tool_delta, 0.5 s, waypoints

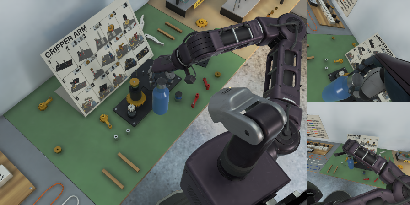R 23 751 543, -1 100 0, -97 -1 25, 24, tips 13 20 104, 21 57 106, 5 57 105, -9 35 47, -18 34 43. Base. Camera 1022, 0 85 53, 100 0 0

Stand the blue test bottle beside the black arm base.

R392443498501500504485t503529490i497484495m500486495r500500500l500500500 B500500500
